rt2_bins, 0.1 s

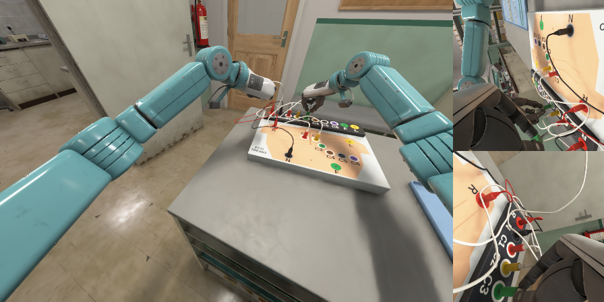R 767 -338 95, 32 -28 -91, 66 75 0, 0, tips 15 38 124, 16 56 125, 7 44 73. L 695 -121 177, 78 -29 -56, 35 94 0, 0, tips 15 -37 124, 16 -58 126, 7 -45 63. Base. Head 0 43. Camera 202 0 389, 73 0 -68, 0 -100 0

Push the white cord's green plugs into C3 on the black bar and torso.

0 128 128 128 128 128 128 255 128 128 128 128 128 128 128 128 127 128 128 128 128 128 128 253 128 128 128 128 128 128 128 128 128 128 128 128 128 128
